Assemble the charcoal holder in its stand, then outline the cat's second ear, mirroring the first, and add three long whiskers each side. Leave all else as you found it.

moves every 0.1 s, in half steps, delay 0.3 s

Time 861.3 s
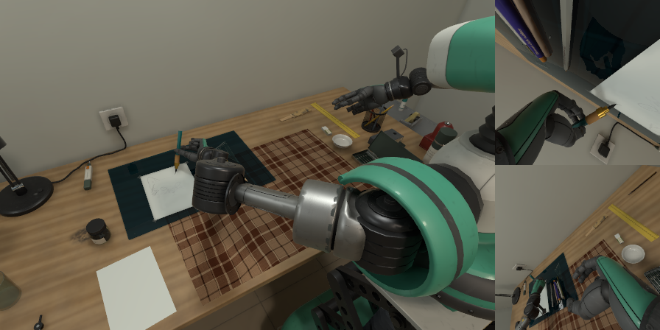C543 R575616449409529472491554584038t515520624i524573625m506573625r490540566l479539559e702584414 L441666447405504532471449419008t515465624i525444626m507442625r490457556l478458551e488601345

L505498516
L505498516
L505498516t505476491
L502498514
L504500512
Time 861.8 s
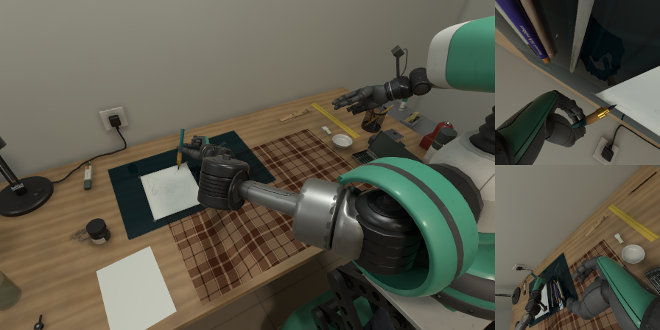C543 R575616449409529472491554584038t515520624i524573625m506573625r490540566l479539559e702584414 L443666451405504532471449419008t514465624i525444625m507442625r490457556l478458551e490602348

L506500508
L508500506
L510500504
L508496498e496488500
L501480482t506476491
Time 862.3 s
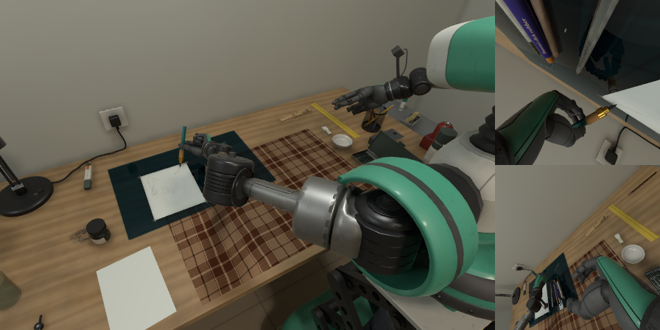C543 R575616449409529472491554584038t515520624i524573625m506573625r490540566l479539559e702584414 L444666454405504532471449419008t515465624i525444625m507442625r490457556l478458551e493603351

L493466464
L504468442
L523484427
L537498423
L538510431e478490447
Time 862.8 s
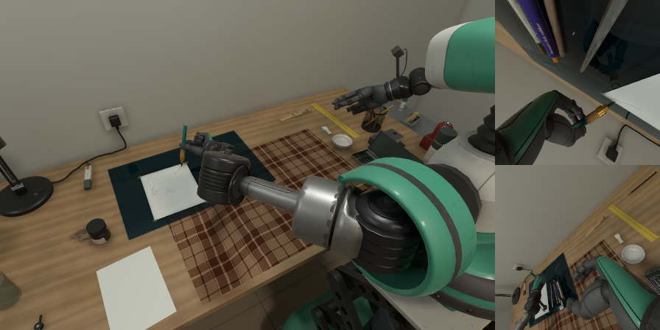C543 R575616449409529471491554584038t515520624i524573625m506573625r490540566l479539559e702584414 L445663451405504532470449419008t516465624i525443626m507443625r490457556l478458551e489599348

L527524475
L513532524
L505524540
L499510530
L496500514
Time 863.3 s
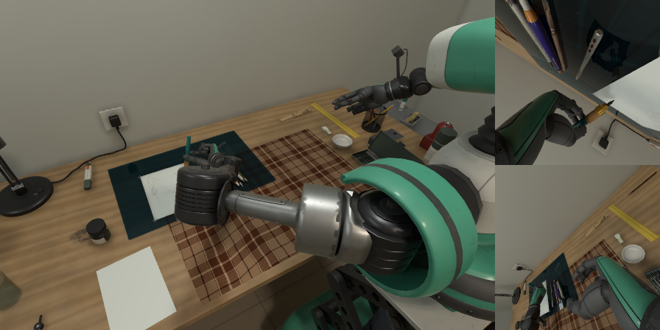C543 R575616449409529472491554584038t515520624i524573625m506573625r490540566l479539559e702584414 L452663436405504532470449419008t517465624i525443626m507443625r490457556l478458551e483595335

hold
hold
hold
hold
hold
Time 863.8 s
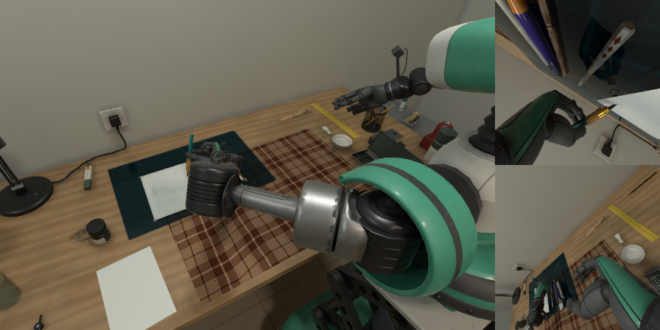C543 R575616449409529472491554584038t515520624i524573625m506573625r490540566l479539559e702584414 L453666442405504532471449419008t515466624i525444625m507442625r490457556l478458551e486598341

L500502498
hold
hold
L498502500
Lt507475490i496511496
L500500500
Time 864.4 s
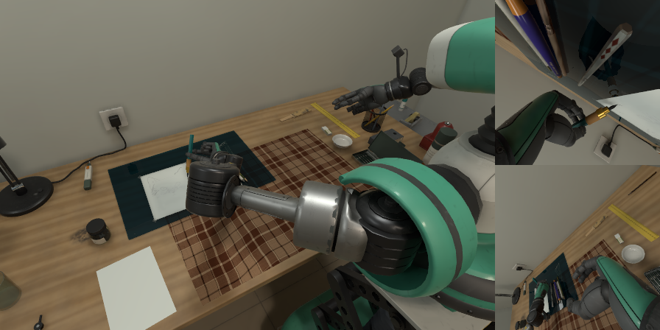C543 R575616449409529472491554584038t515520624i524573625m506573625r490540566l479539559e702584414 L453666442405504532470449419008t515466624i525444625m507442625r490457556l478458551e486598341

hold
hold
L500500500500500500500
hold
hold
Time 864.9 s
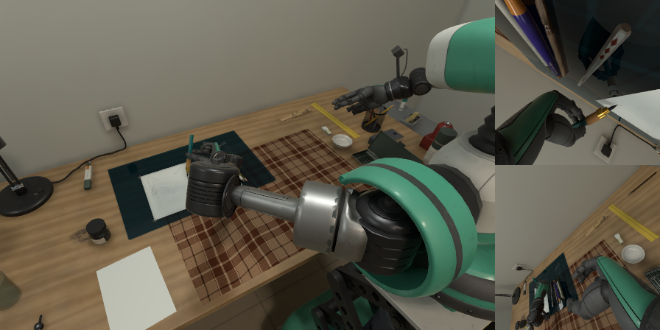C543 R575616449409529472491554584038t515520624i524573625m506573625r490540566l479539559e702584414 L452667442405504532471448420008t515466624i523444625m507442625r490457556l478458551e486599341

hold
L496500508
L493500516
L491500518
L493500516
L492498512
L492498510
L492500510
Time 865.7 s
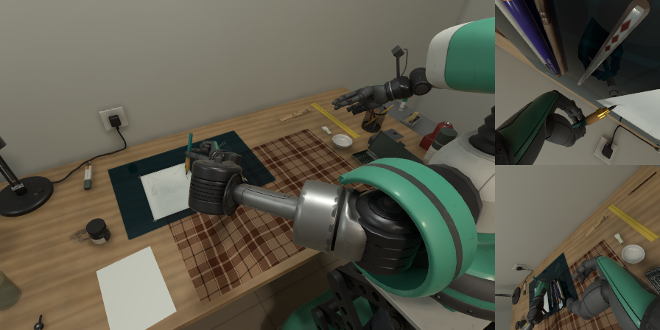C543 R575616449409529472491554584038t515520624i524573625m506573625r490540566l479539559e702584414 L451667444405504532471448420008t515466624i523444625m507442625r490457556l478458551e487599343

L494500512
L494500514
L495498518
L493500518
L491500518
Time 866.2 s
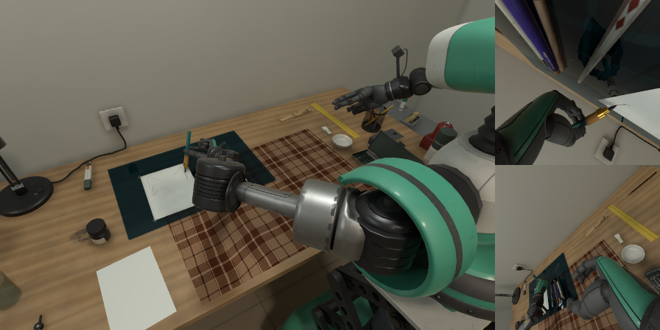C543 R575616449409529472491554584038t515520624i524573625m506573625r490540566l479539559e702584414 L449667447405504532471448420008t515466624i523444625m507442625r490457556l478458551e488600346

L491500518
L489500516
L489500514
L488498512
L488498508
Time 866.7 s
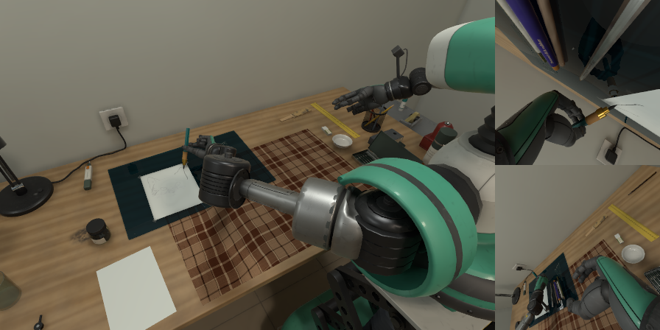C543 R575616449409529472491554584038t515520624i524573625m506573625r490540566l479539559e702584414 L447667452405504532471448420008t515466624i523444626m507442625r490457556l478458551e491602350

L492496502t508475489e502494504
L493482484e485478485
L495466462
L496470432
L499482414t504477491i498515494m499510495
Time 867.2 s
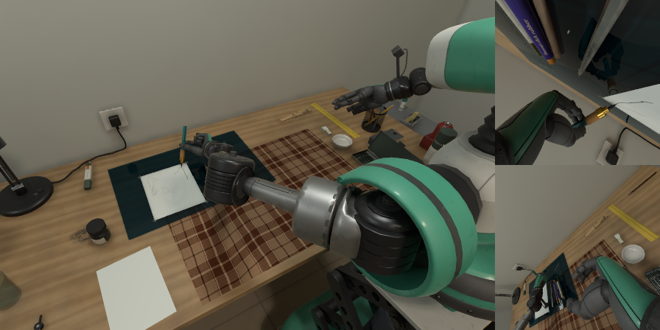C543 R575616449409529472491554584038t515520624i524573625m506573625r490540566l479539559e702584414 L444667455405504532471448420008t515466624i523444626m507442625r490457556l478458551e493602352

L501492404
L503498402t501478491e469482417
L503504402
L501508408
L500510440t500477490m499509495
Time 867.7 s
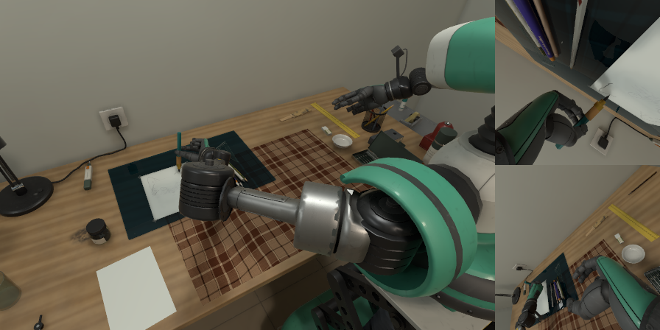C543 R575616449409529471491554584038t515520624i524573625m506573625r490540566l479539559e702584414 L444661438405504532470449420007t520465624i525441626m506444625r490457556l478458551e483595335

hold
L502500500
hold
L502502504
L511516522
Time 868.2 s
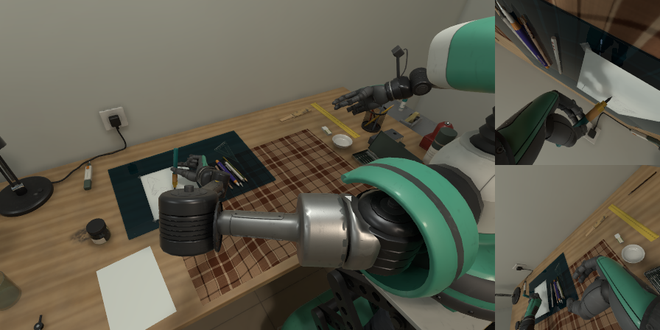C543 R575616449409529472491554584038t515520624i524573625m506573625r490540566l479539559e702584414 L445662420405504532470449419008t519465624i525442626m506444625r490457556l478458551e479594320

L524528543
L540524551
L550510546t503476491i496512496e514506552
L555500540
L553496532500500498500
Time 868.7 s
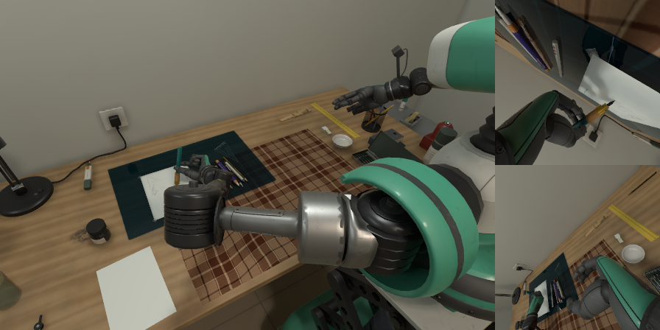C543 R575616449409529472491554584038t515520624i524573625m506573625r490540566l479539559e702584414 L447665424405504532470449419008t516465624i525443626m506442625r490457556l478458551e480596325

L538484509
L515470483
L477470459
L446482446
L430496440e486488440
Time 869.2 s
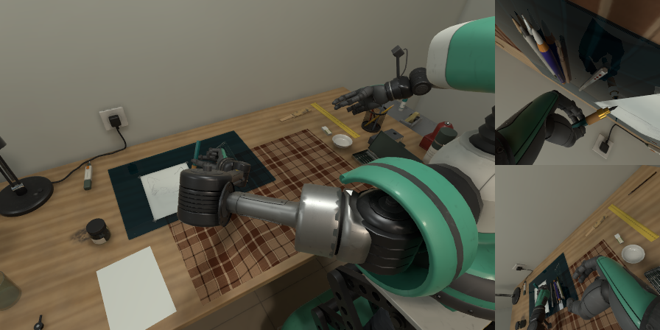C543 R575616449409529472491554584038t515520624i524573625m506573625r490540566l479539559e702584414 L459666433405505532470448420008t515465624i524443626m506442625r490457556l478458551e483597335

L436506448e490492452
L469520485
L509532526
L542522543
L557510536
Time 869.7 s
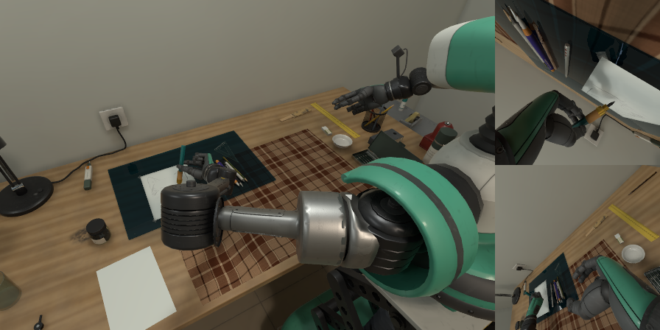C543 R575616449409529472491554584038t515520624i524573625m506573625r490540566l479539559e702584414 L448662421405505532470449419008t516465624i524443626m506442625r490457556l478458551e479593321

L565502528
L561498520e509500532
L542482501
L515470477
L475472463
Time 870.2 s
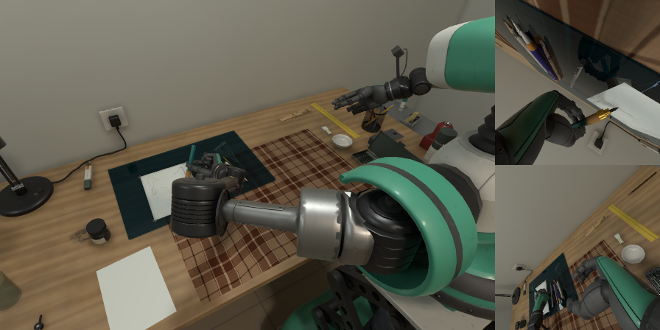C543 R575616449409529472491554584038t515520624i524573625m506573625r490540566l479539559e702584414 L457667428405505532470448420008t514465624i524444626m506441625r490457556l478458551e481597330

L440482458
L422496457
L427508463
L466522493i498513494e500504502
L509528526
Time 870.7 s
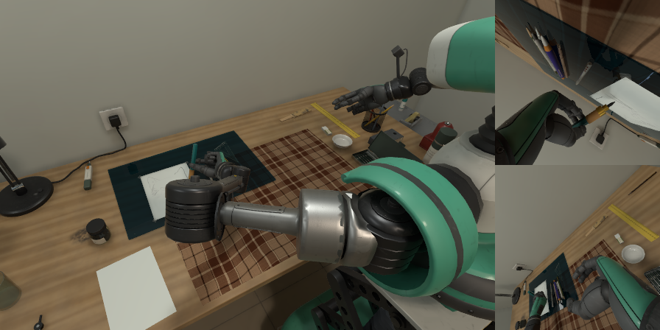C543 R575616449409529472491554584038t515520624i524573625m506573625r490540566l479539559e702584414 L457662423405505532470449420008t516465624i524443626m506442625r490457556l478458551e480594324

L545520536
L561510524
L569502514
L564496508500500500500i497511496m499511495
L546482490
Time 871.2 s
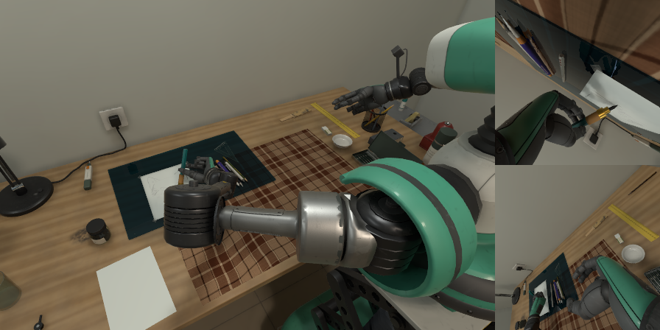C543 R575616449409529472491554584038t515520624i524573625m506573625r490540566l479539559e702584414 L451666423405505532470449420008t515465624i525444625m506442625r490457556l478458551e480596325

L517470473e493482476
L467472469e491478462
L423482473e490482456
L401492477e493490458
L399498480e495496466
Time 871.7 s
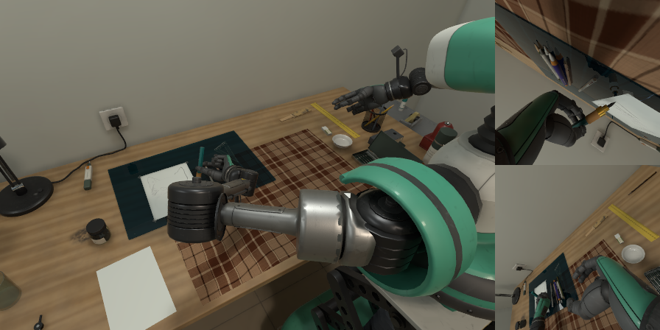C543 R575616449409529471491554584038t515520624i524573625m506573625r490540566l479539559e702584414 L464663422405505532470448420008t516465624i525443626m506442625r490457556l478458551e480595325

L401498479e497498472
L403500477e499500478
L403502477e500502488
L407506477
L441506486t502476490i497513495m500509496
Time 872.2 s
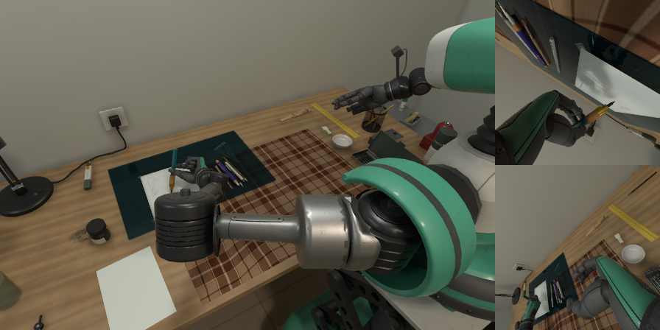C543 R575616449409529472491554584038t515520624i524573625m506573625r490540566l479539559e702584414 L441661416405505532470448420008t516465624i525443626m506442625r490457556l478458551e478593316

hold
hold
hold
hold
hold
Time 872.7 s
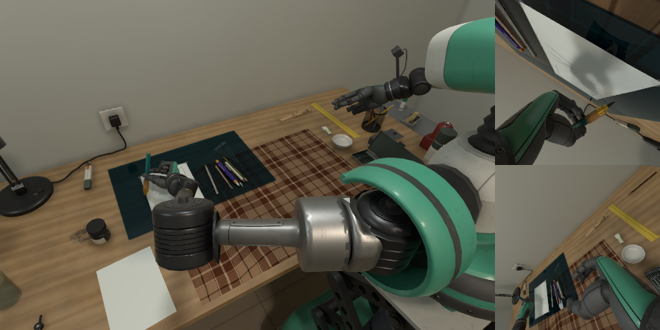C543 R575616449409529472491554584038t515520624i524573625m506573625r490540566l479539559e702584414 L423663412405505532470448420008t516465624i525443626m506442625r490457556l478458551e478593314

hold
L502498502
hold
hold
hold
L519514523
